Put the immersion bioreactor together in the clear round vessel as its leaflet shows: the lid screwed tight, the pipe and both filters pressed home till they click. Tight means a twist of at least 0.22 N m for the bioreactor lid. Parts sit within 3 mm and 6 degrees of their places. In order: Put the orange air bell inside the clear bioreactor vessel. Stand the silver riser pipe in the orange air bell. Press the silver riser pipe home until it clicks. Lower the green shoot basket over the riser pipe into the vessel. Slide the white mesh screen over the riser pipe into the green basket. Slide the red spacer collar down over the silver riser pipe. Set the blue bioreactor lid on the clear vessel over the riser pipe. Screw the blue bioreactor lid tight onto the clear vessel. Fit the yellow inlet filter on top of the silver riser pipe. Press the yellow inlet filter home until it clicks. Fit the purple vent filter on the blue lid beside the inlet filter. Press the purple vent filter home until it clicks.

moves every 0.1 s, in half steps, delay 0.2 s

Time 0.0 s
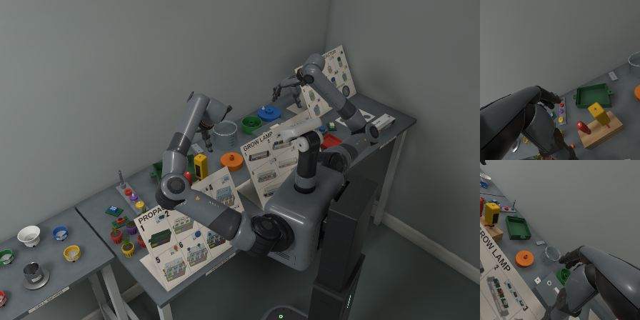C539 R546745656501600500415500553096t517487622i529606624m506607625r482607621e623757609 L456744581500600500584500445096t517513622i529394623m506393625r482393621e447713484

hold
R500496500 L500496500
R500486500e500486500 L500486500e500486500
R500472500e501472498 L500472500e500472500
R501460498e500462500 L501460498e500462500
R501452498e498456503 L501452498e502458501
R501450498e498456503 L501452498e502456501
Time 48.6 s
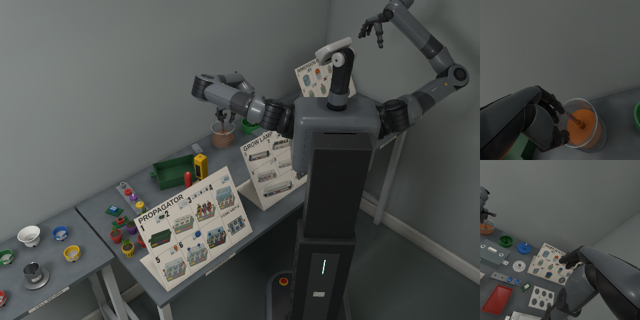C539 R638693693500600500454500589096t517487622i529606623m506607625r482607621e695696614 L480796697500600501592500460027t516472623i526424626m506434625r487460567e463705619

R504502498 L536500535500528500500i500505499
L540506540500532500500
L540508543500534500500
L539508542500534500500
L541506541500534500500
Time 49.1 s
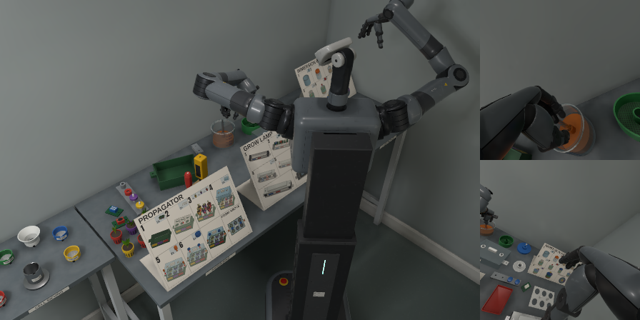C539 R638693693500600500454500589096t517487622i529606623m506607625r482607621e695696614 L487794704500600500581500442021t516472623i525434625m506434625r487460567e464704622

L541506541500534500500
L541506541500534500500
L541508541501534498500
L540508543501534498500
L539510542500534500500
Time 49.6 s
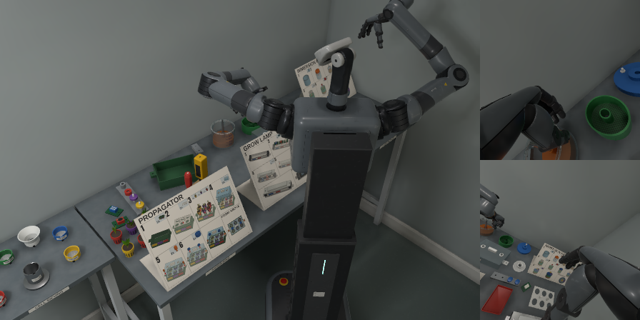C539 R638693693500600500454500589096t517487622i529606623m506607625r482607621e695696614 L498796716500600499558500419021t516472623i525434625m506434625r487460567e469707628

L537518538502534501500
L535526534503534500500
L527538528501534498500
L518548519500532500500
L510554510500524500500
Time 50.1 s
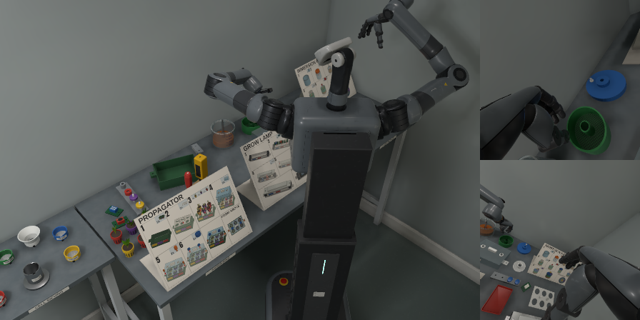C539 R638693693500600500454500589096t517487622i529606623m506607625r482607621e695696614 L509800727500600500528500404021t516472623i525434625m506434625r487460567e474712635

L502552504501516498500
L500530500
hold
hold
L498500499
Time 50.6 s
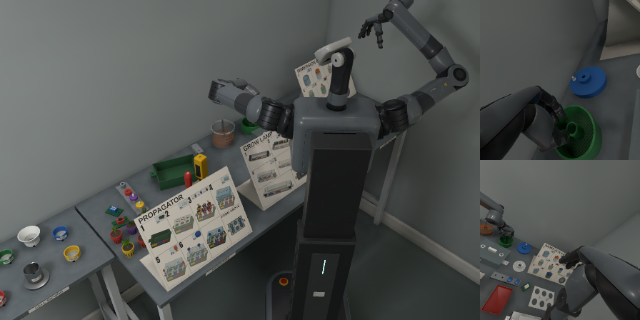C539 R638693693500600500454500589096t517487622i529606623m506607625r482607621e695696614 L511813730500600500509500400021t516472623i525434625m506434625r487460567e477720637

Lt501504500i500497500m500496500
Lt501508500i501492500m500492500
hold
hold
hold
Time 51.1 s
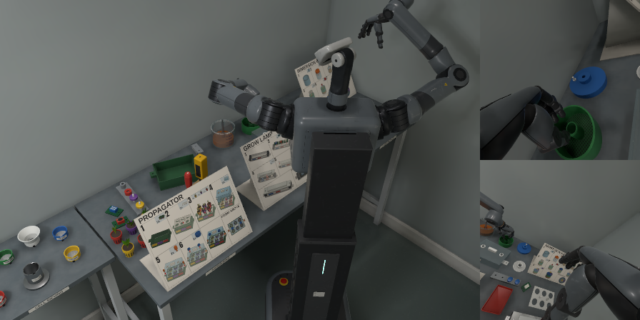C539 R638693693500600500454500589096t517487622i529606623m506607625r482607621e695696614 L511813730500600500509500400027t517475623i525431625m506431625r487460567e477720637

hold
L500502500
L502516501
L502532501
L502540501
L502538501
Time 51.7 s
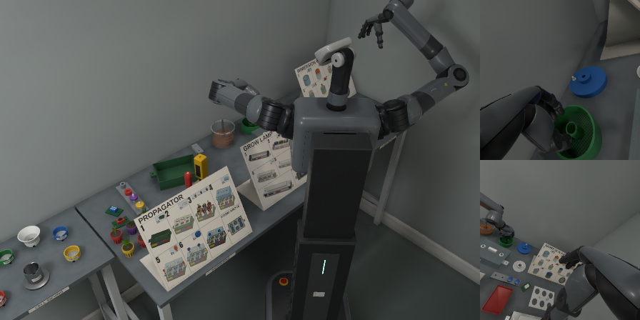C539 R638693693500600500454500589096t517487622i529606623m506607625r482607621e695696614 L511814730500600500509500400037t517480623i526426625m506426625r487460567e478721637

L502530501
L500522500
L500512500
hold
hold
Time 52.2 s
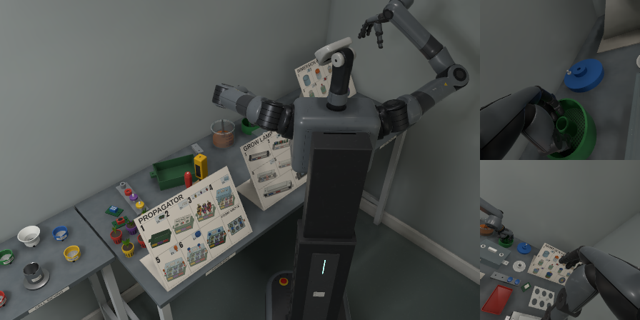C539 R638693693500600500454500589096t517487622i529606623m506607625r482607621e695696614 L512823730500600500509500400037t517480623i526426625m506426625r487460567e481726639

hold
Lt500495500i500505500m500505500
L501498498
Lm500505500
L500498500t500497500i500505500m500505500
Lt500497500i500505500m500505500
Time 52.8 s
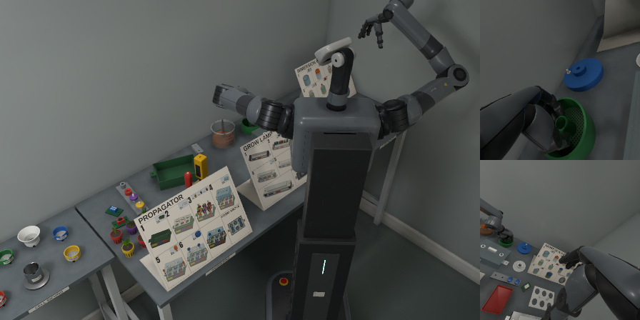C539 R638693693500600500454500589096t517487622i529606623m506607625r482607621e695696614 L512823730500600500509500400029t517476623i526430625m506430625r487460567e481727639

Lm500505500
Lt499500500i500501500m500501500
Lt500493498i500503499m500503498r500500499
Lt501485496i500507498m500506497r500500497
Lt502480494i499509497m500509496
L500496500t502482495r500500497
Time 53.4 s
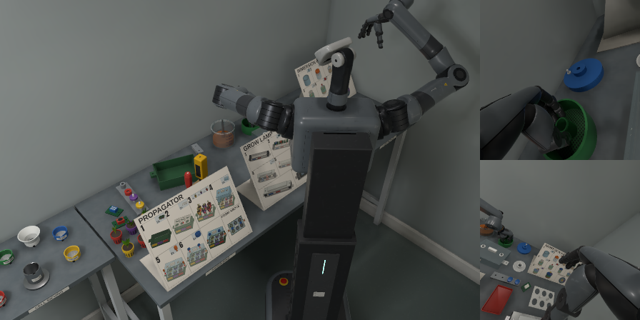C539 R638693693500600500454500589096t517487622i529606623m506607625r482607621e695696614 L512823730500600500509500400025t517475623i525433625m506434625r487460567e481726639

L500488500t502482495i499510497m500510496r500500497
L500480500r500500497
L500474500m500509497r500500497
L501476498t503482495r500500497
hold
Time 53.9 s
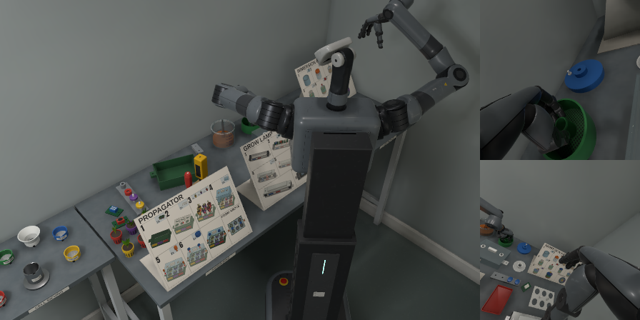C539 R638693693500600500454500589096t517487622i529606623m506607625r482607621e695696614 L511821730500600500509500400022t516473623i525434624m506435624r487460562e480725639

Lr500499497
L500500500
hold
L500484500500494500500
L501458498500484500500r500499499
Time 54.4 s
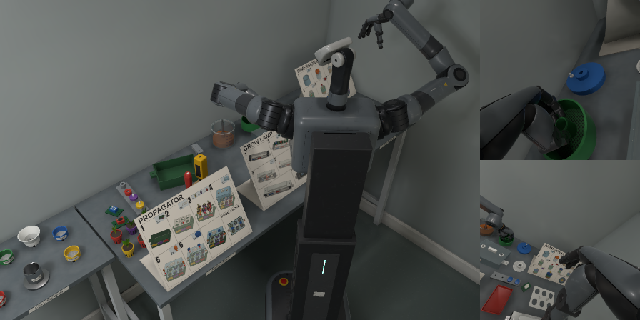C539 R638693693500600500454500589096t517487622i529606623m506607625r482607621e695696614 L511818730500600500509500400022t517473623i525434624m506435624r487459558e479723638

R501498498 L501436498500474500500
L498424499500468500500
L492422494500466500500
L484424488500466500500e490454493
L473432479500464500500
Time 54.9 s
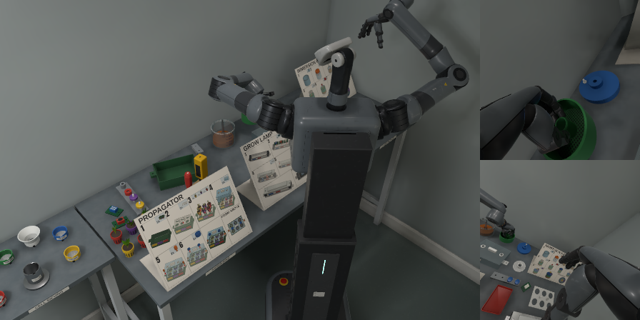C539 R638693693500600500454500589096t517487622i529606623m506607625r482607621e695696614 L511804730500600501530500405022t517473623i525434624m506435624r486458557e478717638

L460442470497464500500
L449452461497466500500
L443464459500466500500
L440472457500466500500
L438476456500466500500
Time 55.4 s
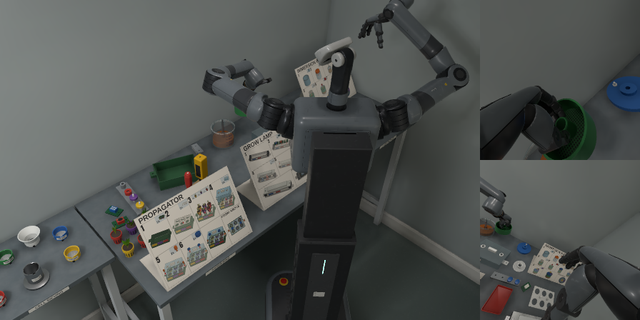C539 R638693693500600500454500589096t517487622i529606623m506607625r482607621e695696614 L501788722500600500560500420022t517473623i525434624m506435624r486458557e472706632

L438476456500466500500
L438476456498466499500
L438476456497466500500
L441480455499466502500
L451496463500472500500
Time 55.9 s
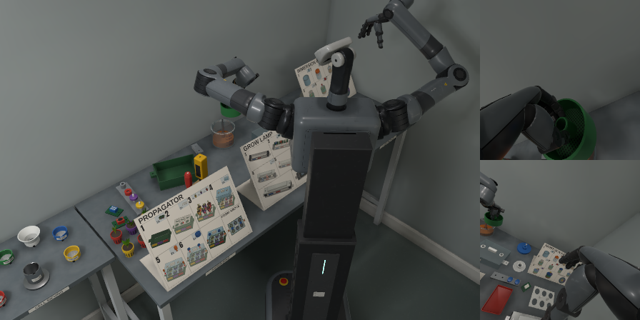C539 R638693693500600500454500589096t517487622i529606623m506607625r482607621e695696614 L484781710501600501582500443022t517473623i525434624m506435624r486458557e465701622

L468522476498482499500
L483530490499490502500
L494516498
L500504500
hold
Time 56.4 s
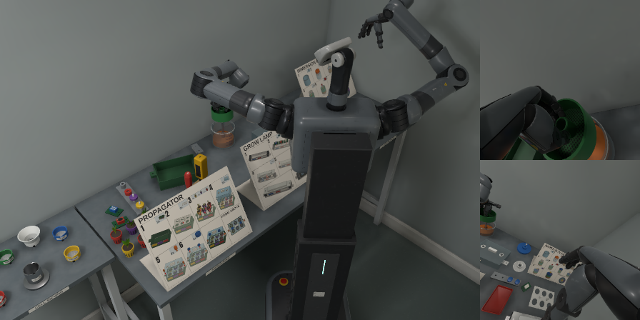C539 R638693693500600500454500589096t517487622i529606623m506607625r482607621e695696614 L474784703500600501592500460022t517473623i525434624m506435624r486458557e462700618

hold
hold
L500516500498500499500
L500532500497500498500
L498540499
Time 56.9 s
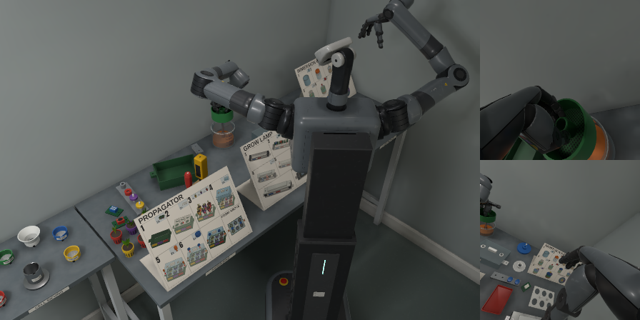C539 R638693693500600500454500589096t517487622i529606623m506607625r482607621e695696614 L474784703500600501592500460022t517473623i525434624m506435624r486458557e463701618

L498540499
L500534500
L500524500
L501514498
hold
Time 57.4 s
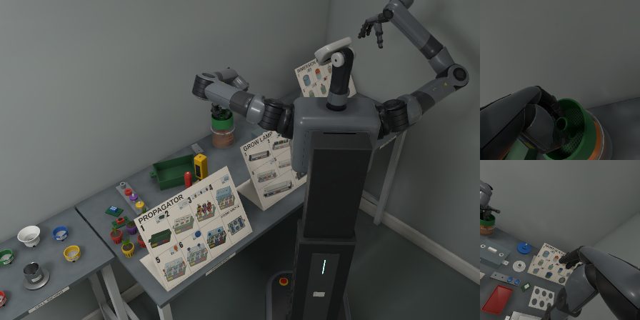C539 R638693693500600500454500589096t517487622i529606623m506607625r482607621e695696614 L474794703501600499592499460022t517473623i525434624m506435624r486458557e464704621

L500498500
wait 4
L500498500
hold
hold
L500504500t504481495r500499500
L499510502
L499514502
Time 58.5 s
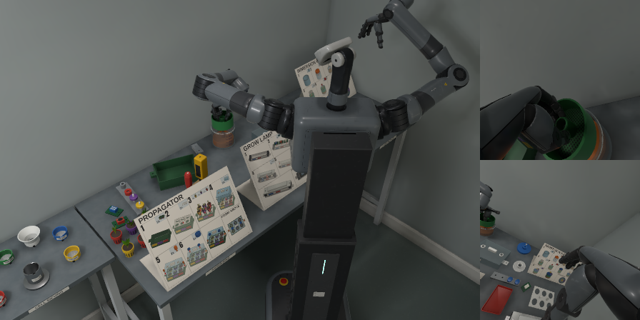C539 R638693693500600500454500589096t517487622i529606623m506607625r482607621e695696614 L474795703501600499592499460022t517473623i525434624m506435624r486458557e464705621

L500516500
L501520498
L500528497
L498540499
L499546502e511514516
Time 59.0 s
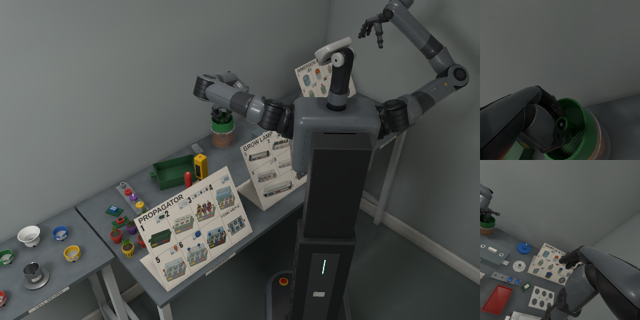C539 R638693693500600500454500589096t517487622i529606623m506607625r482607621e695696614 L474799703501600499592499460022t518473623i525434624m506436624r486457556e464707622

L500546500
L502542501t501481495
L500532500
L501524498
hold
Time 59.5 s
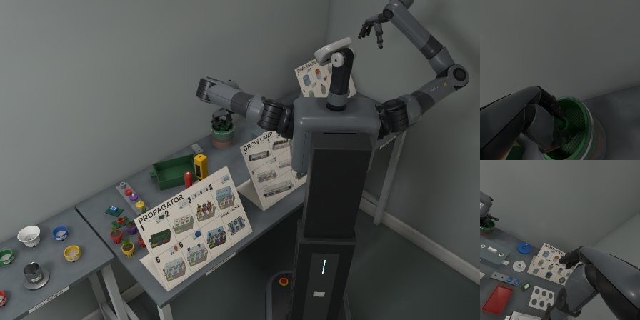C539 R638693693500600500454500589096t517487622i529606623m506607625r482607621e695696614 L474811703501600499592499460022t518473623i525434624m506436624r486457557e467712626

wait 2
L500502500t501486496i500507498m500506498
Lt500495499i500502499m500502499
Lt500501500i500499500m500499500
Lt500501500i500499500m500499500
L500500500t500501500i500499500m500499500
L500496500
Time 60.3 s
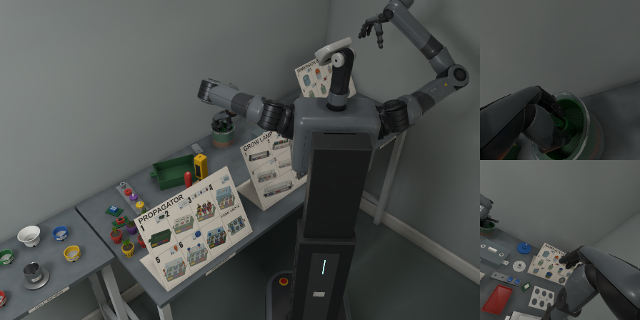C539 R638693693500600500454500589096t517487622i529606623m506607625r482607621e695696614 L474814703501600499592499460025t517475623i525433624m506434625r486457557e468714627

L500488500
L500474500
L500458500
L498442499m500498500r500502504
L501434498r500503506
L501430498r500503507
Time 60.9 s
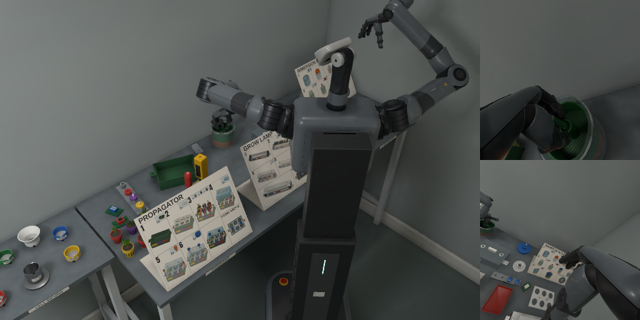C539 R638693693500600500454500589096t517487622i529606623m506607625r482607621e695696614 L474809703501600499592499460026t517476623i525432624m506433625r486457557e466711626

L500434500r500501506
L500458500i500499500r500500504
Lr500500503
hold
Lr500500501
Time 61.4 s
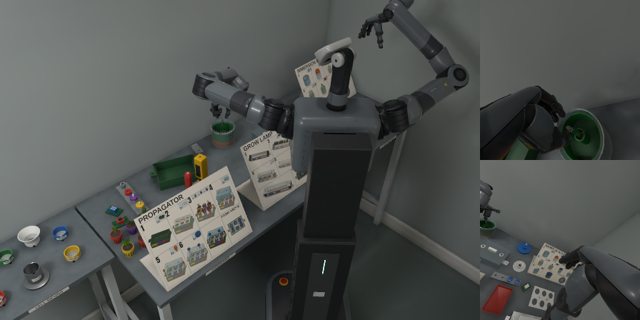C539 R638693693500600500454500589096t517487622i529606623m506607625r482607621e695696614 L474793703501600499592499460027t517475623i525432624m506431625r487460565e464704620

hold
hold
Lt500501500i500498501m500501500
Lt499509502i501489503m500509494
Lt499522502i502477502m500521478
Lt500532499i503469499m500523462
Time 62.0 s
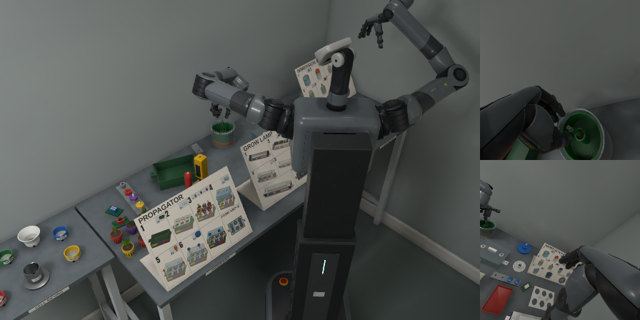C539 R638693693500600500454500589096t517487622i529606623m506607625r482607621e695696614 L474793703501600499592499460028t517476623i526430625m506432625r487460567e464704620

Lt501529497i503474497m500513461
Lm500505472
hold
Lt500503499m500501495
hold
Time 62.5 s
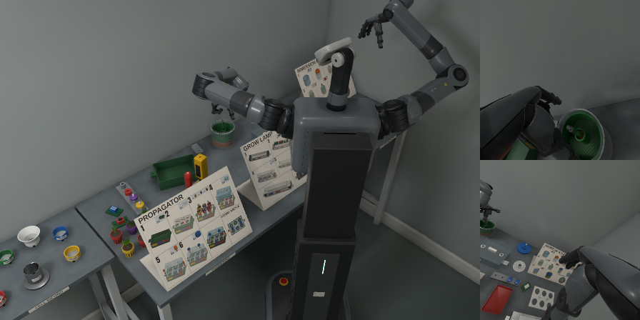C539 R638693693500600500454500589096t517487622i529606623m506607625r482607621e695696614 L474793703501600499592499460069t517511622i529397624m506455578r487460567e464704621

L515500506500504500500t500496502i500505501m500500499
L542502514501510498500t500490502i499511501
L569504522501516498500t500489501i499510500
L587504528502520501500t499488501i499508499
L596504532502524501500t500492500i500507499
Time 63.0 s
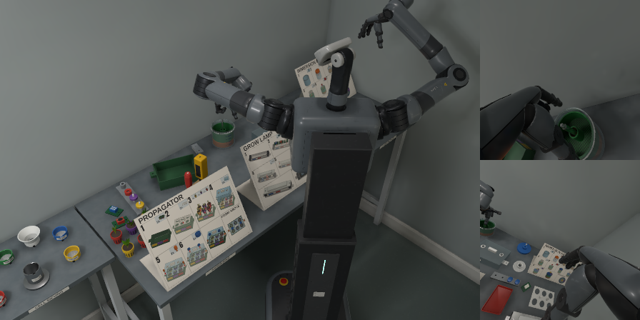C539 R638693693500600500454500589096t517487622i529606623m506607625r482607621e695696614 L480793705502600500589498455060t517508623i528405626m506456575r487460567e465704622

L600506533501524498500i499511500
L603506533501526498500t500497498i499510500e541508546
L603506533503526500500t500492500i500504500
L605506534504524498500t500498500i500501500
L605506534502524497500t500491500i499508499m500500498r500500498
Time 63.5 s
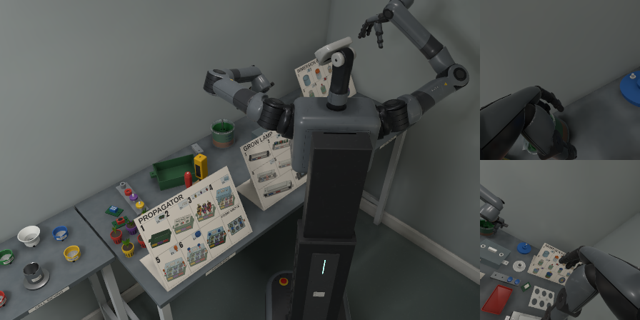C539 R638693693500600500454500589096t517487622i529606623m506607625r482607621e695696614 L507795714502600500577499436042t517496624i527419625m506456575r487460567e473708634

L605504534501526498500t500498500i500501500m500500499r500499500
L605506534503526500500m500501500r500500501
L605506534503526500500i500498500m500500501r500500501
L603506533501526498500t500498500i500499500
L603504533502526497500
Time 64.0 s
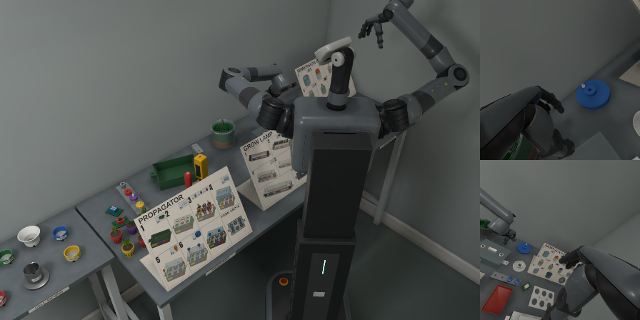C539 R638693693500600500454500589096t517487622i529606623m506607625r482607621e695696614 L536797724503600501559499419035t517490624i527420625m506457574r487460567e488712645

L603504533502524497500
L600514533502524497500
L594532531502526497500
L575552524501524498500
L548572516501522498500
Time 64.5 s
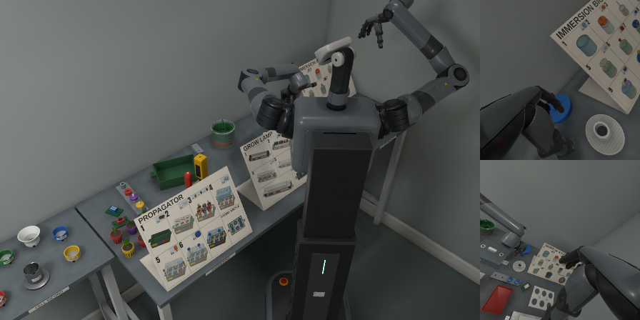C539 R638693693500600500454500589096t517487622i529606623m506607625r482607621e695696614 L565800733505600501538499408033t517488624i527420625m506456575r487460567e507718653

L523580510502518497500
L505574504502512497500
R496500499 L496552499503506500500
L496524499
R501500498 L500504500
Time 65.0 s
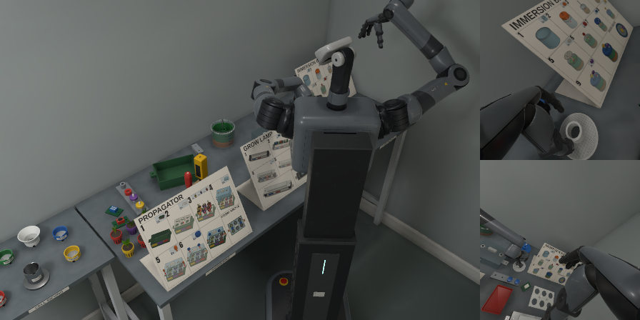C539 R638693693500600500454500589096t517487622i529606623m506607625r482607621e695696614 L574818737507600501522499403033t517488624i527420625m506456575r487460567e521730653

hold
hold
L500522500
L503544500
L503546500
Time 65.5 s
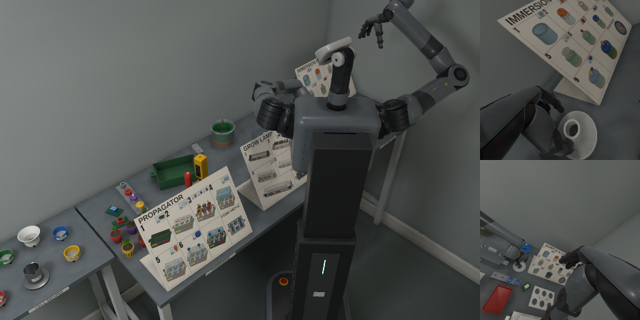C539 R638693693500600500454500589096t517487622i529606623m506607625r482607621e695696614 L574820737507600502522500402033t517488624i527420625m506456575r487460567e522732653

L502534501
L501520498
hold
hold
Lt500498500i500503500
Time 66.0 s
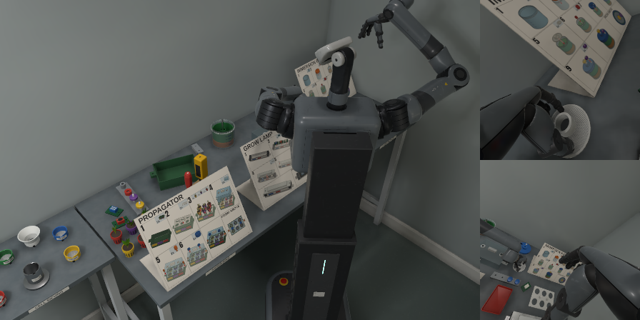C539 R638693693500600500454500589096t517487622i529606623m506607625r482607621e695696614 L575829736507600501522500402033t517488624i527420625m506456575r487460567e528738651

L499498502t500496500i500505500
Lt500496500
Lt500496500i500505500
Lt500496500i500505500
Lt500496500i500505500
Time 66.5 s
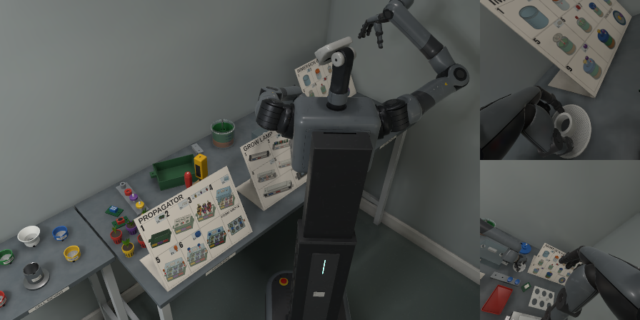C539 R638693693500600500454500589096t517487622i529606623m506607625r482607621e695696614 L575829737507600502522500402028t517485624i526425625m506456575r487460567e528737651

Lt500496500i500505500
Lt500499500i500502500
Lt500495499i499505499m500500499r500500499
Lt500490498i499509497m500500497r500500497
L500498500t501488498i499511497
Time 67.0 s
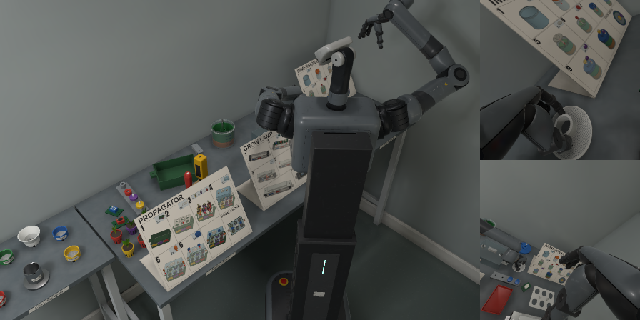C539 R638693693500600500454500589096t517487622i529606623m506607625r482607621e695696614 L575829737507600502522500402023t517482624i526429625m506456575r487460567e528737651

L500492500m500500497r500500497
L500484500t503487498i499512498m500500497r500500497
L500472500500502500500m500500497r500500497
L501460498499504502500m500500497r500500497
L498446499499506502500
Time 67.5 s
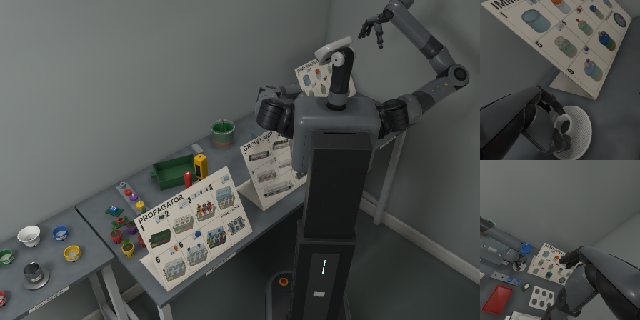C539 R638693693500600500454500589096t517487622i529606623m506607625r482607621e695696614 L575827737507600502522500402021t516481623i526430625m506456571r487460562e527736651

L500434497499506502500i499512497m500500497r500500497
L497424498499508502500
L492416494499508502500
L478416483499508504500m500500497r500499498
L462422471499510504500
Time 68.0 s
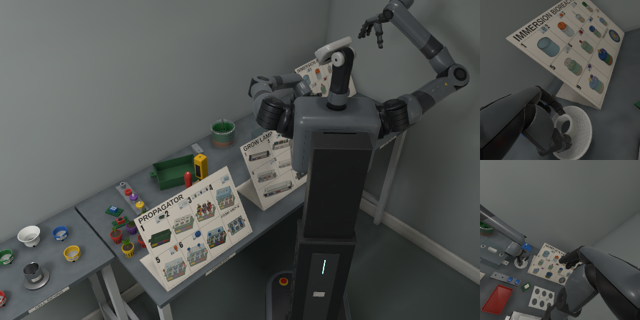C539 R638693693500600500454500589096t517487622i529606623m506607625r482607621e695696614 L574809736505600501516500401021t516481624i526430625m506456567r487460558e518727654

L445438461498510503500
L432452454498510503500m500499499r500498499
L426464449498508503500
L427470450498508503500
L434476455499506502500
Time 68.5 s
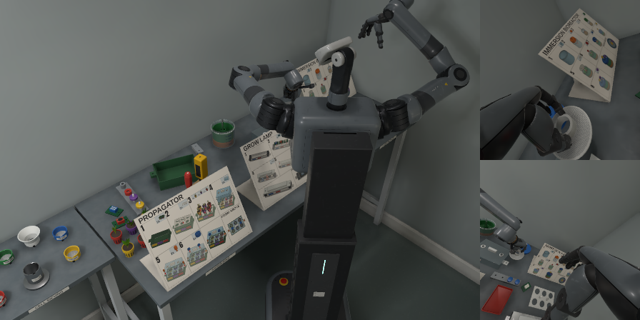C539 R638693693500600500454500589096t517487622i529606623m506607625r482607621e695696614 L561791727502600501507501400021t516481624i526430625m506455564r486458556e498713650

L446480462499504502500
L470490477
L490496493
hold
hold
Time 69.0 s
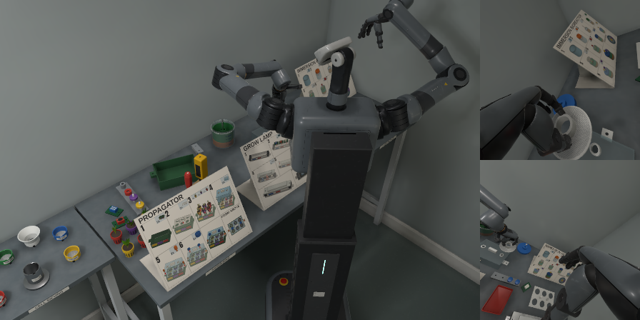C539 R637693693500600500454500589096t517487622i529606623m506607625r482607621e695696614 L547786717500600500503500400021t516481624i526430625m506455564r486457556e482706641

hold
hold
B500500504
B500500514
B500500529
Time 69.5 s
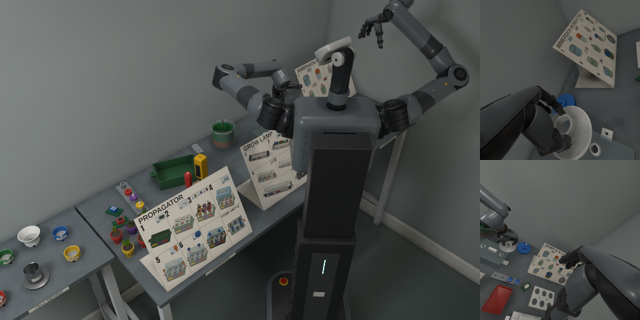C539 R638693693500600500454500589096t517487622i529606623m506607625r482607621e695696614 L547786717500600500503500400021t516481624i526430625m506455564r486457556e482706641

R496500502 L494500501 B500500544
B500500556
R490498499 B500500565
R493498499 L496500499t504488498 B500500570
B500500573
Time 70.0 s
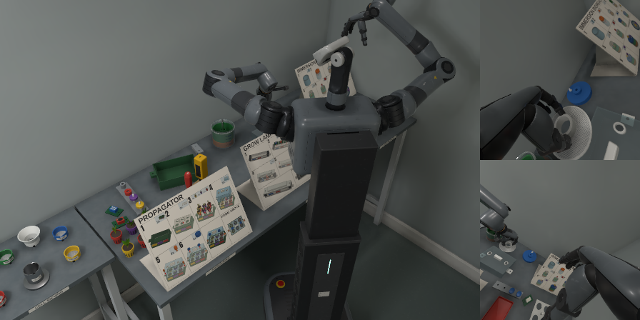C539 R618693700500600500442500581096t517487622i529606623m506607625r482607621e688696628 L524786711500600500517500402021t516481624i526430625m506455564r486457556e472706628

B500500572
B500500568
B500500562
B500500552
B500500540
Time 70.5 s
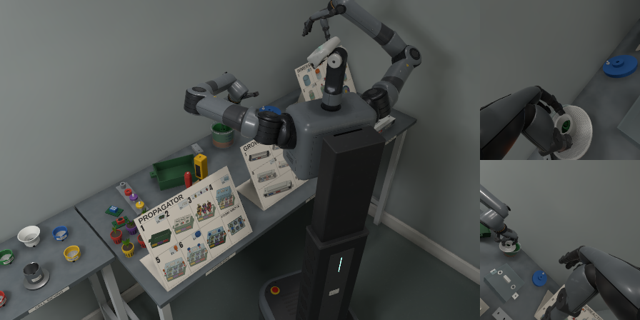C539 R578693705500600500422500563096t517487622i529606623m506607625r482607621e665696655 L485786691500600500543500410022t518481624i526430625m506455564r486457556e457706597

R504500500 B500500526
R509500500 L505498502 B500500512
L508500503
hold
R503500501
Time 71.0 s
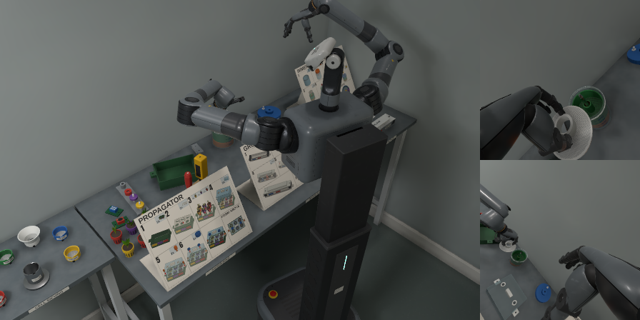C539 R561693704500600500416500554096t517487622i529606623m506607625r482607621e651696665 L471786679500600500553500415022t518481624i526430625m506455564r486457556e453706580

L497498499
hold
hold
Lt501487498
hold
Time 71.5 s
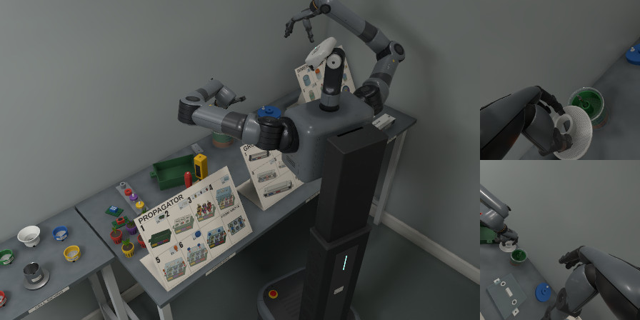C539 R562693704500600500416500554096t517487622i529606623m506607625r482607621e651696665 L472786680500600500553500415022t518481624i526430625m506455564r486457556e453706581

hold
L501496523501500497500
L501492549503500497500
L504490566503500497500
L504492572503500497500
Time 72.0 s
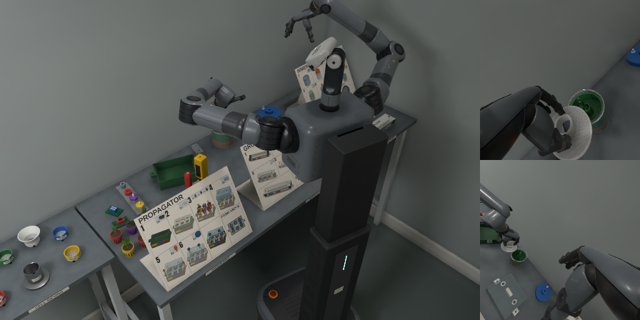C539 R562693704500600500416500554096t517487622i529606623m506607625r482607621e651696665 L472786683501600501553500415021t516481624i526430625m506455564r486457556e454706582

L507494573504500494500
L506500565
L501518543504500498500
L500532522
L499526509502500499500
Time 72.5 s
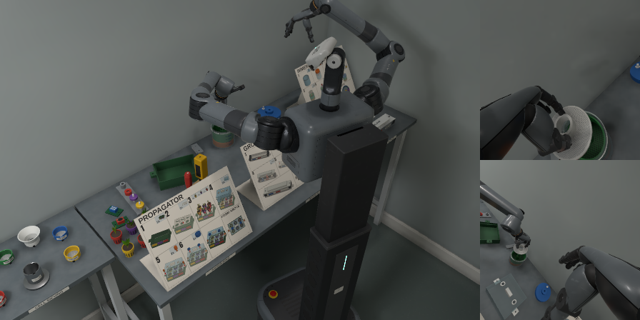C539 R562693705500600500416500554096t517487622i529606623m506607625r482607621e651696665 L473785702505600503553500415021t516481624i526430625m506455564r486457556e461711595

hold
hold
hold
hold
hold
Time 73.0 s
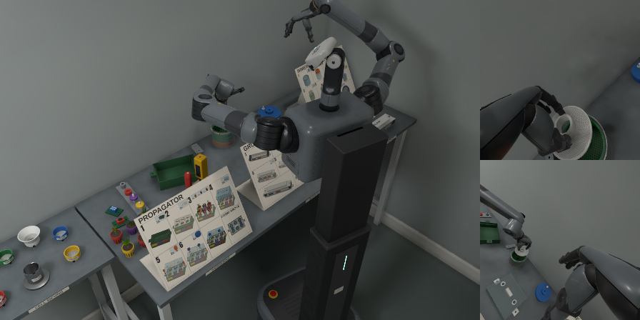C539 R562693704500600500416500554096t517487622i529606623m506607625r482607621e651696665 L473789704506600504553500415021t516481624i526430625m506455564r486457556e463714598

hold
L500500500
hold
L502500499
hold
Lt504488498
L502508499
L501522497502500499500
L501536497
L501542497
